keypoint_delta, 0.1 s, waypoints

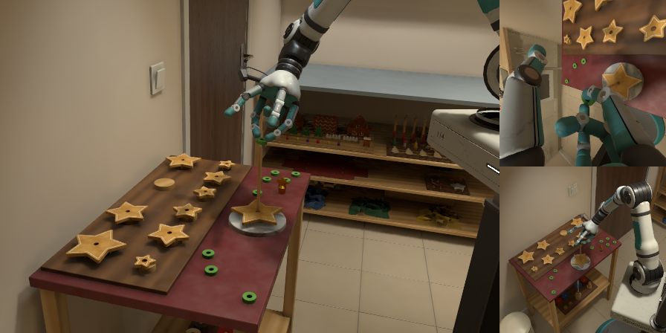R 43 336 1016, -34 76 -55, 83 52 20, 71, tips 0 -93 146, 13 -6 147, -12 -17 93, -7 14 148, -86 -28 147. Base. Camera 566, 1 38 92, 100 -4 0

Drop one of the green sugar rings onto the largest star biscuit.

R500504500511508502484492495t500500500i493505496m500500500r505494496l500500500 B500501500
